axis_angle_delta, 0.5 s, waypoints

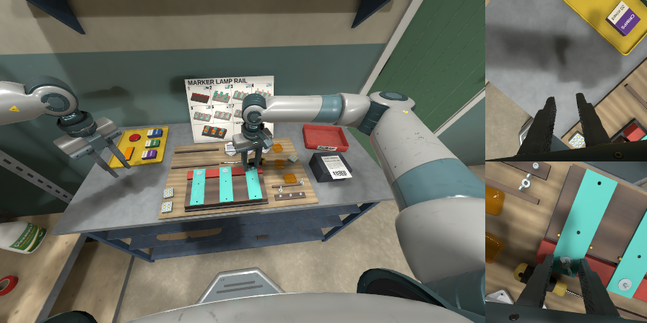R 545 -87 69, 0 0 -100, -22 97 0, 40. L 517 368 148, 0 0 -100, 78 -62 0, 33. Base. Camera 133 -7 581, 65 -7 -76, -11 -99 0

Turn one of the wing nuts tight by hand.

right position: 0.0 0.0 -0.1; rotation: 0.00 0.00 -1.00 53.8; gripper: 0.9
left position: 0.0 -0.1 0.0; rotation: -0.93 -0.37 -0.07 0.1
base: 0.0 0.0 0.0
